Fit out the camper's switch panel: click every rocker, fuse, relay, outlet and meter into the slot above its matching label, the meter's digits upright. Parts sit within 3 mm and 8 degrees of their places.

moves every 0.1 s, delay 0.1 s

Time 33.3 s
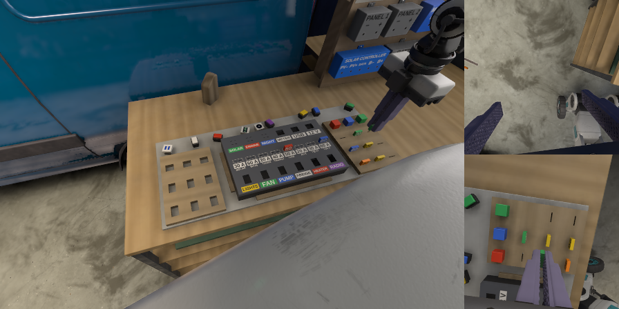C553 R588602348501600500527500404006e627531283 L378559246500600500577500564128e374523177 E472553

R446501495
R446501495
R447502495
R451504495
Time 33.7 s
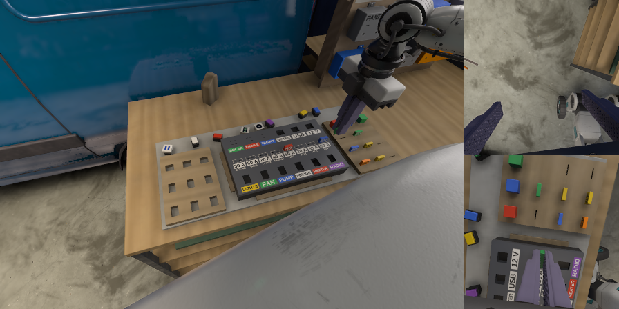C553 R564602345501600500527500404006e621533296 L378559246500600500577500564128e374523177 E472553

R467511497
R485517498
R496513499
hold
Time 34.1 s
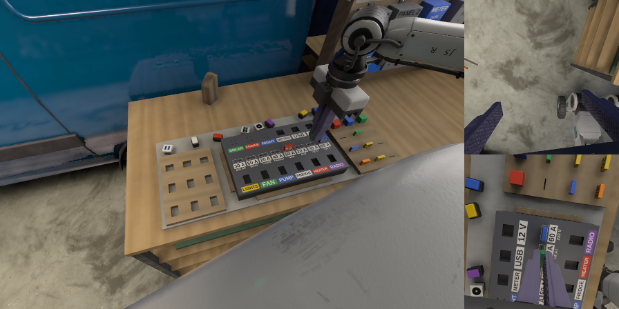C553 R555608344500600500527500404006e617535302 L378559246500600500577500564128e374523177 E472553

hold
hold
R500503501
R500507501
R500509500
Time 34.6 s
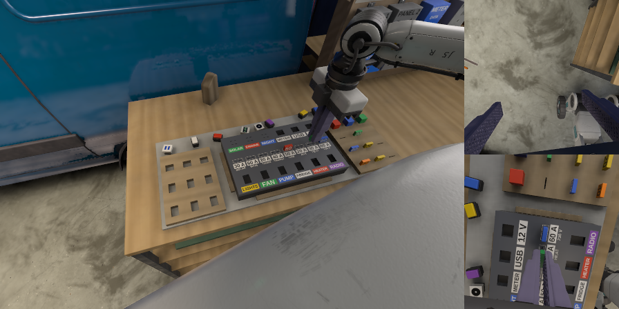C553 R555609344500600500527500404006e617535302 L378559246500600500577500564128e374523177 E472553

R500509500
R500505500
hold
hold
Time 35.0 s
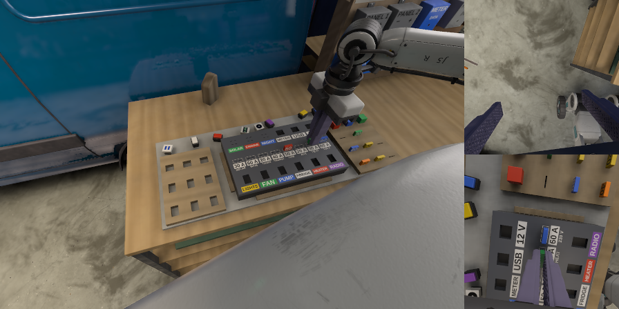C553 R555611344500600500527500404006e617536302 L378559246500600500577500564128e374523178 E472553

R500506500
R500510500
R500512500
R500515500
R500512500
